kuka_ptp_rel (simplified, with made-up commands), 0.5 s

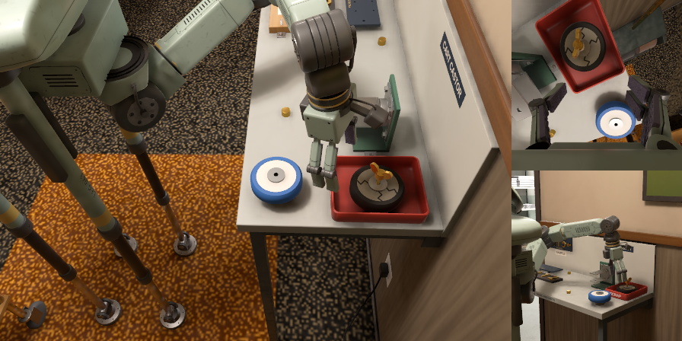R joints -40 113 68 110 69 96 -50, 645 -161 964, 17 -4 -99, -44 -90 -4, 97. Torso joints 549. Camera 579 -626 1549, -11 60 -79, 99 7 -8

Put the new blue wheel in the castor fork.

PTP_REL {A1 -4.48, A2 0.21, A3 -8.75, A4 23.54, A5 4.35, A6 -1.62, A7 -37.47}
GRIP(113.6)
